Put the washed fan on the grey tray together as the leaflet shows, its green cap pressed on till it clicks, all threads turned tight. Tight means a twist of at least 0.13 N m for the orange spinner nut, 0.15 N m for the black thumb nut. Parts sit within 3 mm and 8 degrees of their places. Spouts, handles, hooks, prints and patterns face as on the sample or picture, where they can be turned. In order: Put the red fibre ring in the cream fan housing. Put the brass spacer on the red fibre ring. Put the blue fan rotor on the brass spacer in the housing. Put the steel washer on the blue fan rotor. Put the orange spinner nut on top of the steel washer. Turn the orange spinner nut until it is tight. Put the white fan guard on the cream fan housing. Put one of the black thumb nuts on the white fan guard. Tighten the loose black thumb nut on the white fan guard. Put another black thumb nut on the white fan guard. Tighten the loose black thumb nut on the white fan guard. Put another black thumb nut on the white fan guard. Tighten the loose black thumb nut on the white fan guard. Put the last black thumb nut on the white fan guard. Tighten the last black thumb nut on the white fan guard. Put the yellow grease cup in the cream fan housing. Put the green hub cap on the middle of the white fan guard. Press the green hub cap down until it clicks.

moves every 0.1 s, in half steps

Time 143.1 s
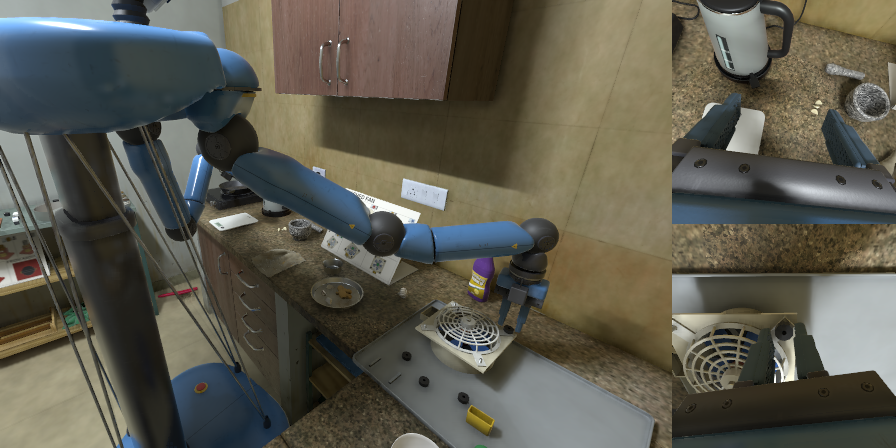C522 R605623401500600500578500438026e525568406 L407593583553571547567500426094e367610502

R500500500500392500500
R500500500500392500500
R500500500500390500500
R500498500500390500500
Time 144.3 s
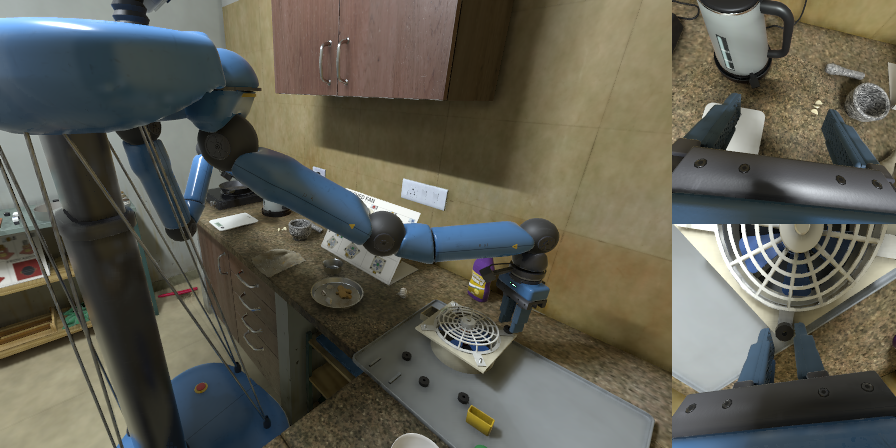C522 R605623401500600500466500594026e526567406 L407593583553571547567500426094e367610502

R499498502500392500500
R499498502500390500500
R500500500500390500500
R500500500500392500500
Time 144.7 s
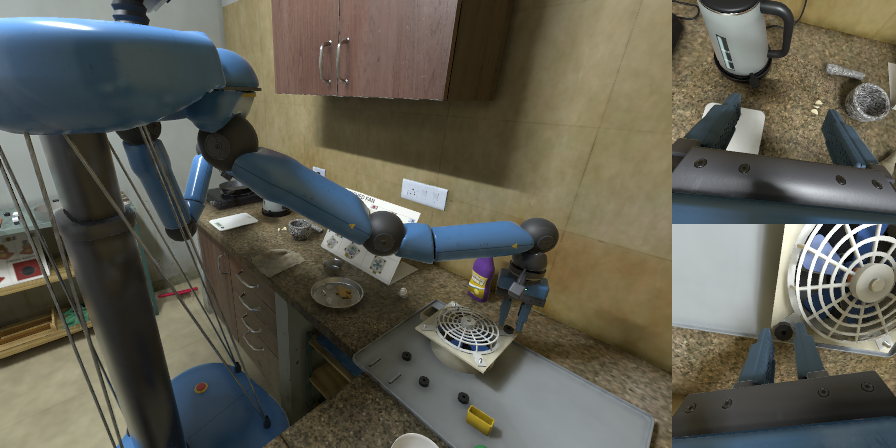C522 R605623401500600500408500539026e526567406 L407593583553571547567500426094e367610502

R498500499500392500500
R500498500500390500500
R500498500500390500500
R500500500500392500500
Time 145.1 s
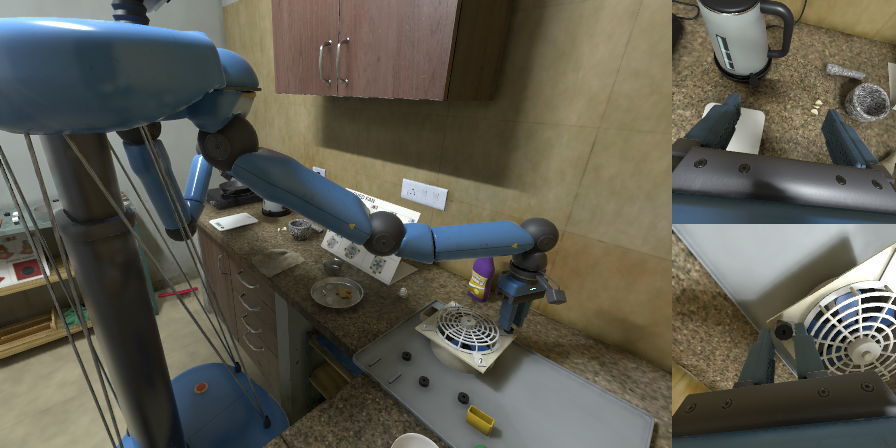C522 R605623401500600500409500458026e526568406 L407593583553571547567500426094e367610502

R500500500500396500500
R500500500500402500500
R500508500500428500500
R498524499500466500500
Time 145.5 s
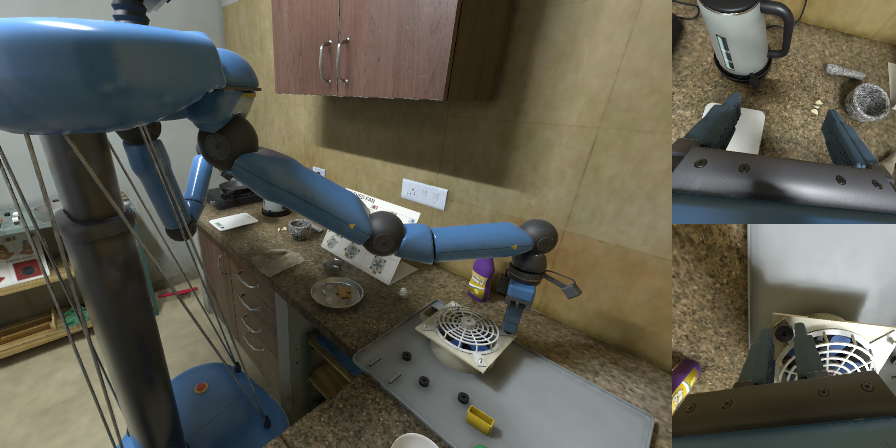C522 R605624401500600500450500413026e526568406 L407593583553571547567500426094e367610502

R498526499
hold
hold
R500498500500502500492
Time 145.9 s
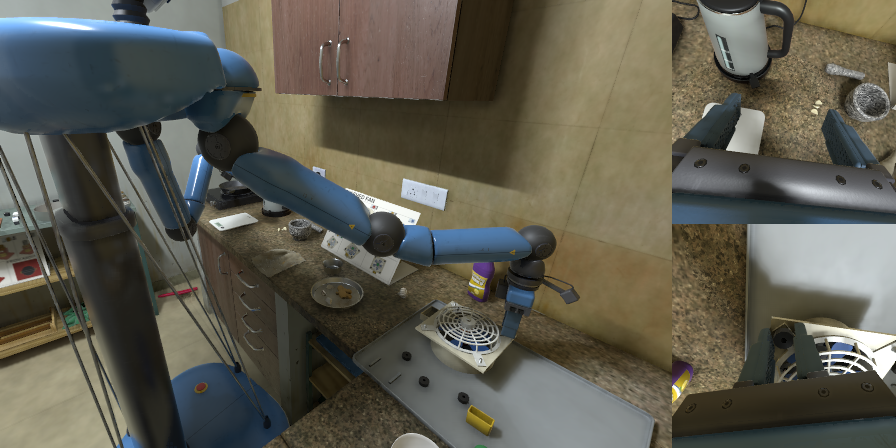C522 R605627401500600500451500413026e525568406 L407593583553571547567500426094e367610502

hold
hold
hold
R500500500500506500500
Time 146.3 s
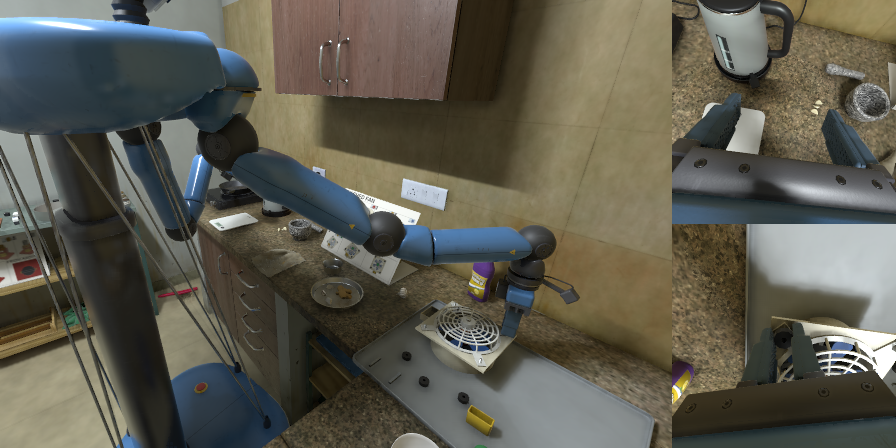C522 R605627401500600500450500413022e525568406 L407593583553571547567500426094e367610502

R500500500500538500500
R500500500500572500500
R500500500500594500500
R500500500500606500500
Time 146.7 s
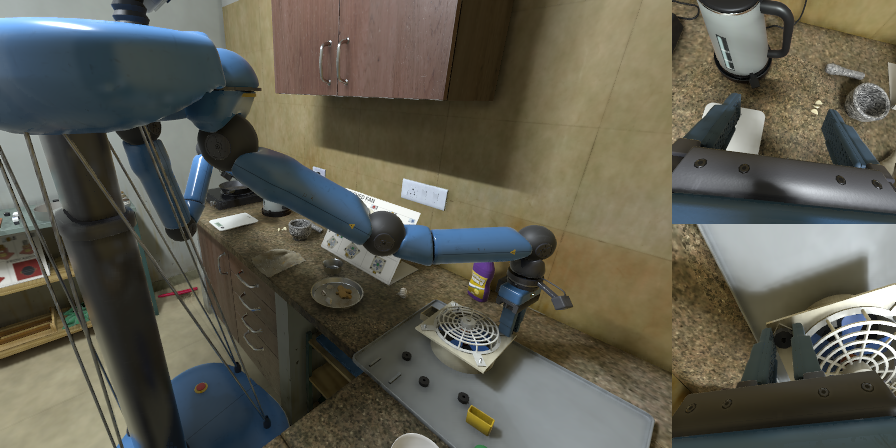C522 R605627401500600500411500454022e526567406 L407593583553571547567500426094e367610502

R500500500500610500500
R500500500500610500500
R498500499500608500500
R498500499500608500500
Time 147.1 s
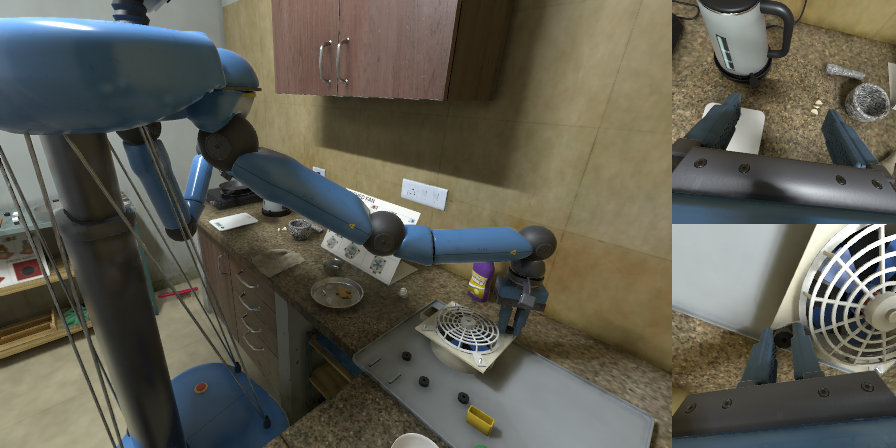C522 R605627401500600500406500534022e526567406 L407593583553571547567500426094e367610502

R498500499500608500500
R498500499500610500500
R498500499500610500500
R498500499500608500500
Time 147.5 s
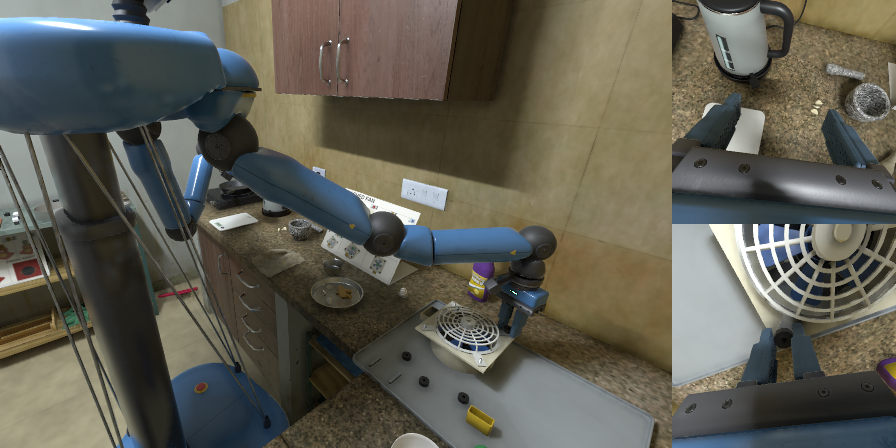C522 R605627401500600500462500592022e526568406 L407593583553571547567500426094e367610502

R498500499500610500500
R498500499500610500500
R497500500499608502500
R497500500499610502500
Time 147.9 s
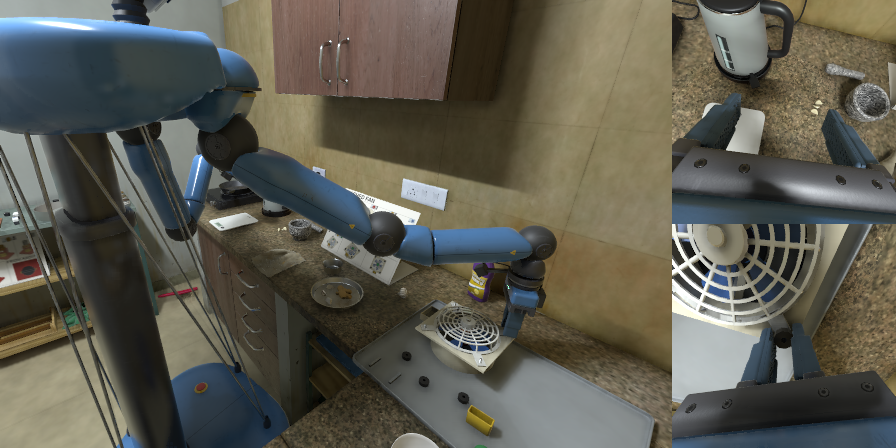C522 R605627401500600500542500591022e526568406 L407593583553571547567500426094e367610502

R497500500500610500500
R497500500500608500500
R499500502500608500500
R499500502500608500500
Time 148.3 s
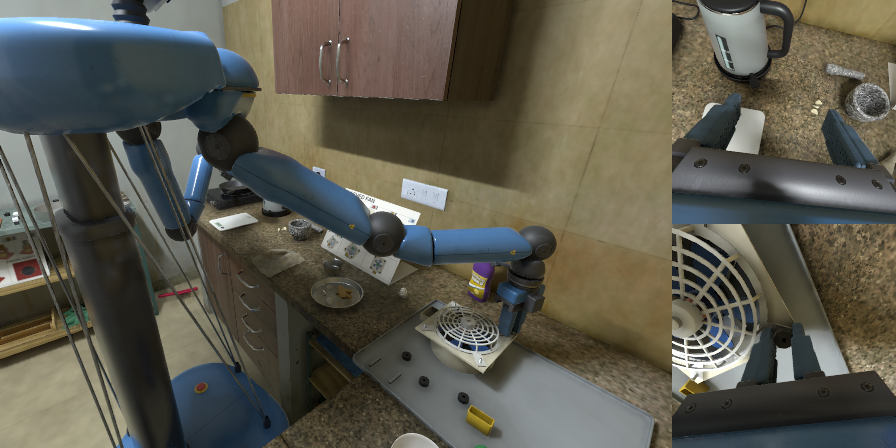C522 R605627401500600500595500530022e525568406 L407593583553571547567500426094e367610502

R499500502500610500500
R499500502500610500500
R500500500500608500500
R500500500500608500500
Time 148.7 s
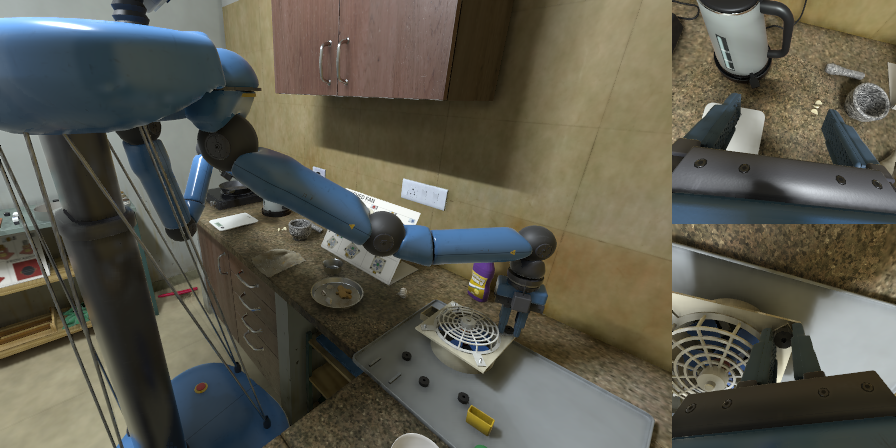C522 R605627401500600500587500450022e526568406 L407593583553571547567500426094e367610502

R500500500500610500500
R500500500500608500500
R500500500500600500500
R500500500500588500500
